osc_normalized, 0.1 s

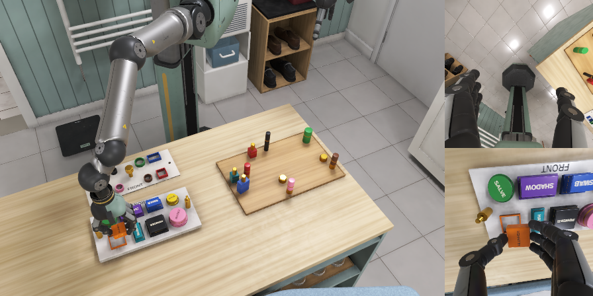R 134 -883 87, 9 0 -100, 72 70 6, 35, tips 0 -27 144, 23 25 146, 0 25 146, -23 25 146. L 484 29 315, 0 0 -100, 0 -100 0, 126, tips 0 76 145, 23 -74 147, 0 -74 147, -23 -74 147. Base. Camera 636 -1338 1122, -24 62 -75, 93 37 0

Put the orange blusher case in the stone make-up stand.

[-0.008, -0.013, -0.049, 0.000, 0.000, 0.000, 0.67, 0.000, 0.000, 0.000, 0.000, 0.000, 0.000, 0.000, 0.000, 0.000, 0.000, 0.000, 0.000, 0.002, -0.002, -0.001, 0.000, 0.000, 0.000, -1.00, 0.000, 0.000, 0.000, 0.000, 0.000, 0.000, 0.000, 0.000, 0.000, 0.000, 0.000, 0.000, 0.000, 0.000, 0.000]
